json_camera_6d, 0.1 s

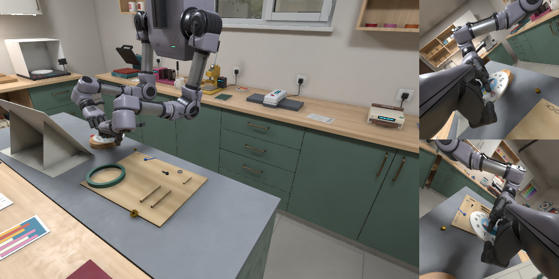R -475 -29 1053, 24 95 19, 66 -2 -75, 11, tips 15 28 108, 22 64 109, 5 44 74, -11 40 66, -27 38 59. L -410 4 994, -28 70 65, 64 64 -42, 10, tips 15 -29 108, 22 -64 109, 5 -44 74, -11 -40 66, -27 -38 59. Base. Camera 1453, 2 -89 -46
{"right": {"position": [-0.475, -0.029, 1.053], "rotation": [0.715, -0.307, 0.628, 0.656, -0.017, -0.755], "gripper": 0.011, "thumb": [0.015, 0.028, 0.108], "index": [0.022, 0.064, 0.109], "middle": [0.005, 0.044, 0.074], "ring": [-0.011, 0.040, 0.066], "little": [-0.027, 0.038, 0.059]}, "left": {"position": [-0.410, 0.004, 0.994], "rotation": [0.713, -0.306, 0.631, 0.644, 0.641, -0.417], "gripper": 0.010, "thumb": [0.015, -0.029, 0.108], "index": [0.022, -0.064, 0.109], "middle": [0.005, -0.044, 0.074], "ring": [-0.011, -0.040, 0.066], "little": [-0.027, -0.038, 0.059]}, "base": [0.000, 0.000, 0.000]}

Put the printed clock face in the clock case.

{"right": {"position": [-0.474, -0.029, 1.052], "rotation": [0.715, -0.308, 0.628, 0.656, -0.019, -0.755], "gripper": 0.000, "thumb": [0.016, 0.035, 0.106], "index": [0.022, 0.063, 0.109], "middle": [0.005, 0.044, 0.074], "ring": [-0.011, 0.040, 0.066], "little": [-0.027, 0.038, 0.059]}, "left": {"position": [-0.412, 0.002, 0.997], "rotation": [0.714, -0.306, 0.630, 0.643, 0.644, -0.415], "gripper": 0.000, "thumb": [0.016, -0.035, 0.106], "index": [0.022, -0.063, 0.109], "middle": [0.005, -0.044, 0.074], "ring": [-0.011, -0.039, 0.066], "little": [-0.027, -0.038, 0.059]}, "base": [-0.002, -0.006, -0.015]}
